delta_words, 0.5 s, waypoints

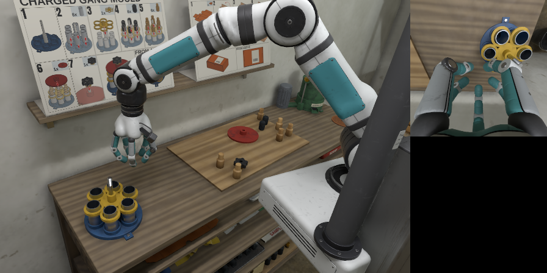R -174 538 750, -1 100 1, -97 -2 23, 43, tips 0 -29 147, 27 -9 147, 17 23 147, -17 24 146, -27 -9 147. Base. Camera 723, 4 52 86, 100 -7 0

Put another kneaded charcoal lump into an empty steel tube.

R right 139 down 22 away 149 tipaway 1 cw 8 tipleft 1t500500500i500500499m500500499r500500500l500500500 B500500500
